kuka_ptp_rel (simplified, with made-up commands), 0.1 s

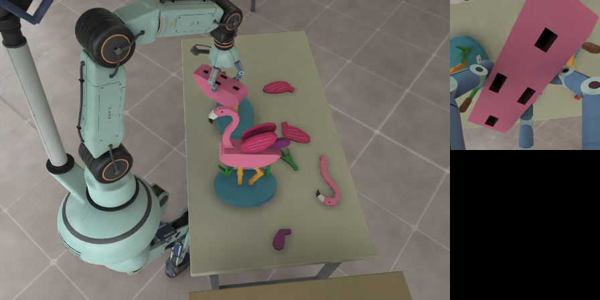R joints 12 3 99 4 69 -18, 401 -76 320, -2 3 -100, 100 9 -2, 60, tips 0 -48 147, 28 19 145, -28 18 145. Torso joints 187. Base. Camera -243 -631 1201, 41 36 -84, 64 -77 -1

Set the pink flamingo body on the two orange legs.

PTP_REL {A1 0.44, A2 -0.41, A3 0.47, A4 0.24, A5 -0.15, A6 -0.52}
GRIP(45.6)
SET_base({forward 18.9, left 8.9, turn_left 0.00})
